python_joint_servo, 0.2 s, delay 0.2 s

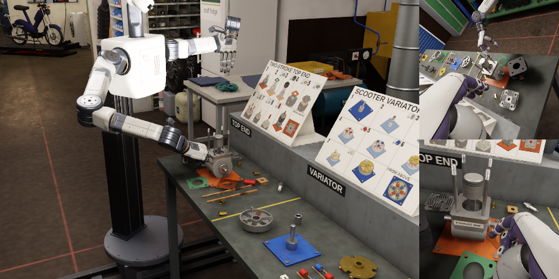R joints 55 57 -69 77 124 -56 -37, 549 -260 112, -29 40 -87, 72 69 8, 48, tips 15 4 124, 16 90 125, 6 44 74, -10 41 66, -21 39 60. L joints 88 72 -61 121 116 -78 -19, 407 220 393, 0 0 -100, -31 95 0, 96, tips 15 12 123, 21 -106 124, 4 -106 125, -13 -107 122, -28 -104 102. Torso joints 801. Base. Camera 1370 -1501 787, -49 79 -36, 85 52 -1
right.servo_j([0.957, 0.992, -1.200, 1.342, 2.157, -0.985, -0.650])
right.gripper.move(0.048)
right.move_thumb(0.015, 0.004, 0.124)
right.move_index(0.016, 0.090, 0.125)
right.move_middle(0.006, 0.044, 0.074)
right.move_ring(-0.010, 0.041, 0.066)
right.move_little(-0.021, 0.039, 0.060)
left.servo_j([1.531, 1.249, -1.061, 2.110, 2.026, -1.369, -0.323])
left.gripper.move(0.096)
left.move_thumb(0.015, 0.012, 0.123)
left.move_index(0.021, -0.106, 0.124)
left.move_middle(0.004, -0.106, 0.125)
left.move_ring(-0.013, -0.107, 0.122)
left.move_little(-0.028, -0.104, 0.102)
torso.move(0.801)
base.move(0.000, 0.000, 0.000)

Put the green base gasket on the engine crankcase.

right.servo_j([0.890, 0.857, -1.189, 1.073, 2.278, -1.065, -0.843])
right.move_middle(0.006, 0.044, 0.075)
left.servo_j([1.527, 1.252, -1.062, 2.113, 2.025, -1.365, -0.325])
torso.move(0.803)
